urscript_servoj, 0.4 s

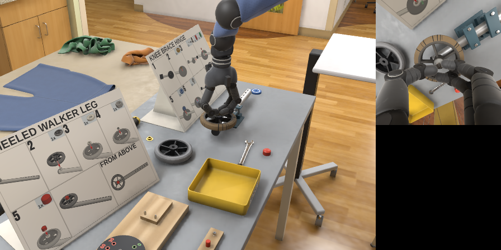R joints 126 30 -140 102 -55 25 -90, 791 -249 919, -1 0 -100, -41 -91 0, 0, tips 0 -13 159, 15 15 162, -15 5 157. Torso joints 604. Base. Camera 116 740 1585, 55 -66 -51, -77 -64 1
servoj([2.2008, 0.5226, -2.4395, 1.7812, -0.9634, 0.4302, -1.5655])
rq_move(255)
set_thumb([0.000, -0.013, 0.159])
set_index([0.015, 0.015, 0.162])
set_middle([-0.015, 0.005, 0.157])
set_torso([0.604])
set_base([0.000, 0.000, 0.0000])

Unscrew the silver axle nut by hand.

servoj([2.2575, 0.4696, -2.5560, 1.7924, -0.8484, 0.4670, -2.3308])
set_thumb([0.000, -0.006, 0.154])
set_index([0.015, 0.003, 0.156])
set_middle([-0.015, 0.004, 0.156])
set_base([0.000, 0.000, -0.0001])
